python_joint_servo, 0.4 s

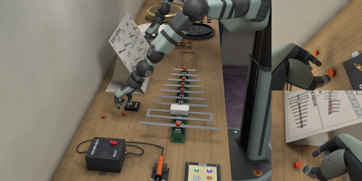R joints 72 80 84 115 32 12 -95, 437 -302 860, 0 0 -100, 87 50 0, 14, tips 12 21 104, 13 58 105, 5 37 62, -9 33 56. L joints 105 22 8 70 0 1 -23, 639 317 846, 0 0 -100, -100 -1 0, 13, tips 13 -21 104, 13 -58 105, 5 -36 62, -8 -34 55. Torso joints 767. Base. Camera 648 1535 1638, -5 -86 -51, -100 8 -5
right.servo_j([1.262, 1.398, 1.473, 2.014, 0.561, 0.213, -1.659])
right.gripper.move(0.014)
right.move_thumb(0.012, 0.021, 0.104)
right.move_index(0.013, 0.058, 0.105)
right.move_middle(0.005, 0.037, 0.062)
right.move_ring(-0.009, 0.033, 0.056)
left.servo_j([1.837, 0.376, 0.134, 1.230, -0.008, 0.015, -0.394])
left.gripper.move(0.013)
left.move_thumb(0.013, -0.021, 0.104)
left.move_index(0.013, -0.058, 0.105)
left.move_middle(0.005, -0.036, 0.062)
left.move_ring(-0.008, -0.034, 0.055)
torso.move(0.767)
base.move(0.000, 0.000, 0.000)

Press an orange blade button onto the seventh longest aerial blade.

right.move_thumb(0.013, 0.020, 0.105)
right.move_index(0.012, 0.058, 0.105)
right.move_ring(-0.009, 0.033, 0.055)
left.servo_j([1.810, 0.375, 0.137, 1.208, -0.017, 0.019, -0.394])
left.move_middle(0.005, -0.037, 0.062)
